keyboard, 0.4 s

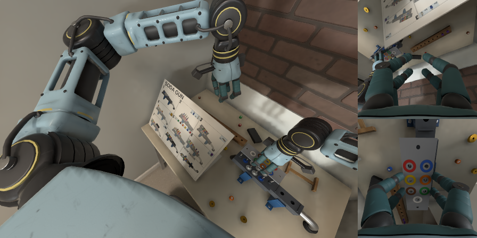R 336 504 168, 0 100 0, -78 0 -63, 50, tips 19 -32 131, 19 34 131, -19 34 131, -19 -33 131. L 153 287 323, 27 96 5, -17 0 99, 19, tips 19 18 131, 19 -18 131, -19 -17 131, -19 17 131. Base. Camera 1497, 0 80 60, 100 0 0

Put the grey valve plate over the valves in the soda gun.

R> a6 f9 s5 x15
